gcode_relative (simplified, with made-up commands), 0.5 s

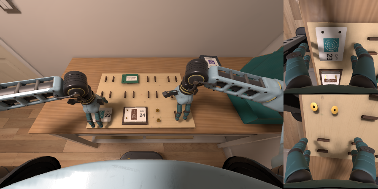R 361 -173 85, 0 0 -100, 99 14 0, 112, tips 19 -65 131, 19 65 131, -19 66 131, -19 -66 131. L 333 210 61, 0 -1 -100, 100 1 0, 112, tips 19 65 131, 19 -65 131, -19 -66 131, -19 65 131. Base. Head 0 56. Camera 123 1 536, 56 0 -83, 0 -100 0

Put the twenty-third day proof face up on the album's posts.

T1 G91 G1 X0.3 Y-0.3 Z-0.2
T2 G91 G1 X0.8 Y0.8 Z-7.9 A-0.1 B0.0 C0.0 S100.3
T2 M100 (thumb) 0.0 -11.9 -0.1
T2 M100 (index) 0.0 11.9 -0.1
T2 M100 (middle) 0.0 11.9 -0.1
T2 M100 (ring) 0.0 -10.9 -0.1
